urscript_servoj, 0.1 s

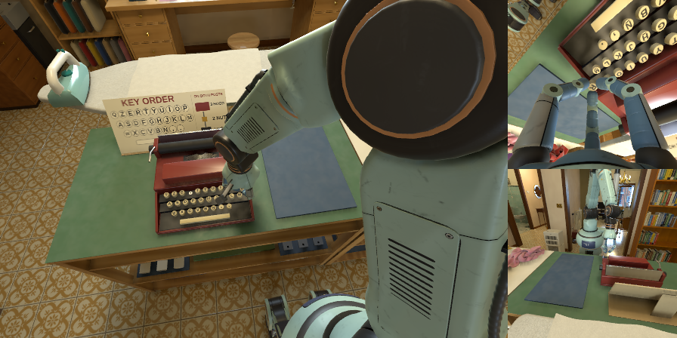R joints -28 18 122 -16 28 19, 373 188 926, 13 -1 -99, 92 38 11, 13, tips 0 -14 147, 13 8 147, -13 8 147. Torso joints 277. Base. Head -8 56. Camera 43 200 1515, 55 -8 -83, -14 -99 0
servoj([-0.4902, 0.3210, 2.1269, -0.2820, 0.4825, 0.3333])
rq_move(231)
set_thumb([0.000, -0.014, 0.147])
set_index([0.013, 0.008, 0.147])
set_middle([-0.013, 0.008, 0.147])
set_torso([0.277])
set_base([0.000, 0.000, 0.0000])
set_head([-0.1381, 0.9800])

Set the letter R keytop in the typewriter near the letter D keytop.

servoj([-0.5645, 0.3616, 2.0607, -0.3058, 0.5102, 0.5111])
rq_move(238)
set_thumb([0.000, -0.012, 0.146])
set_index([0.012, 0.007, 0.146])
set_middle([-0.011, 0.006, 0.147])
set_base([0.000, 0.000, 0.0002])
set_head([-0.1379, 0.9781])
